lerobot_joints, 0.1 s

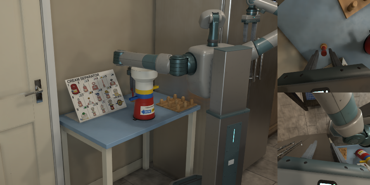R joints 51 135 2 131 154 -108 31, 132 -396 508, 0 0 -100, 0 100 0, 60. L joints 89 26 -101 75 -88 80 -52, 711 177 84, -1 1 -100, -98 18 1, 45. Torso joints 676. Base. Camera -1439 1388 883, 82 -48 -32, -51 -86 0
{"right_j1.pos": 51.3, "right_j2.pos": 134.6, "right_j3.pos": 2.2, "right_j4.pos": 131.2, "right_j5.pos": 154.2, "right_j6.pos": -108.1, "right_j7.pos": 31.0, "right_grip.pos": 47, "left_j1.pos": 88.9, "left_j2.pos": 26.5, "left_j3.pos": -100.6, "left_j4.pos": 75.1, "left_j5.pos": -88.0, "left_j6.pos": 79.5, "left_j7.pos": -52.0, "left_grip.pos": 35, "t1.pos": 675.9, "forward.pos": 0.0, "left.pos": 0.0, "turn_left.pos": 0.0}

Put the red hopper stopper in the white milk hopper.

{"right_j1.pos": 51.3, "right_j2.pos": 134.6, "right_j3.pos": 2.2, "right_j4.pos": 131.2, "right_j5.pos": 154.2, "right_j6.pos": -108.1, "right_j7.pos": 31.0, "right_grip.pos": 47, "left_j1.pos": 88.8, "left_j2.pos": 26.4, "left_j3.pos": -100.6, "left_j4.pos": 74.8, "left_j5.pos": -88.0, "left_j6.pos": 79.6, "left_j7.pos": -52.2, "left_grip.pos": 8, "t1.pos": 675.9, "forward.pos": 0.0, "left.pos": -0.1, "turn_left.pos": 0.0}
